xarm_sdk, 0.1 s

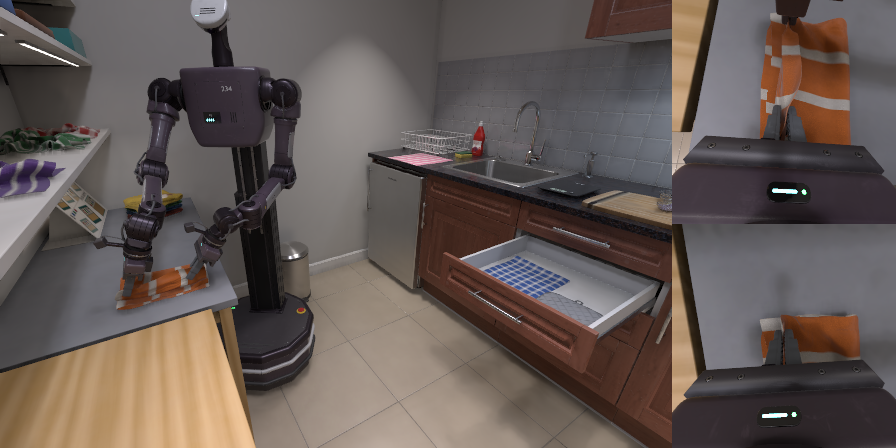R 571 -174 821, 14 -38 -92, -84 -54 10, 3. L 476 -31 824, 28 -57 -77, -84 -54 10, 9. Base. Camera 1308 507 1356, -92 -8 -39, -8 100 -2
right.set_servo_cartesian([570.9, -174.4, 820.9, 173.8, -22.9, -54.7])
right.set_gripper_position(24)
left.set_servo_cartesian([475.7, -31.3, 823.6, 172.9, -38.8, -52.6])
left.set_gripper_position(70)
base.move(0.0, 0.0, 0.0)

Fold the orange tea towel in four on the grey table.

right.set_servo_cartesian([574.9, -171.1, 816.1, 174.0, -22.9, -54.7])
right.set_gripper_position(11)
left.set_servo_cartesian([480.2, -27.5, 817.6, 172.7, -38.8, -52.5])
left.set_gripper_position(36)
